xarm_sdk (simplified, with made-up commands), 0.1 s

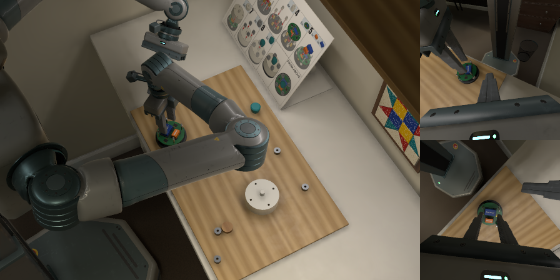R 469 -6 87, 0 -1 -100, 90 44 0, 41. L 497 109 103, -63 -31 -71, -43 90 0, 0. Base. Camera 34 -846 1534, 30 42 -86, 79 -61 -2
right.set_servo_cartesian([469.1, -6.2, 86.5, -179.8, 0.2, 115.8])
right.set_gripper_position(271)
left.set_servo_cartesian([496.8, 109.3, 102.9, -179.7, -44.9, -154.5])
left.set_gripper_position(0)
base.move(0.0, 0.0, 0.0)

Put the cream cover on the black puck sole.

right.set_servo_cartesian([473.6, -22.2, 87.7, -179.7, 0.2, 117.3])
right.set_gripper_position(537)
left.set_servo_cartesian([497.0, 109.5, 103.1, -179.7, -44.9, -154.4])
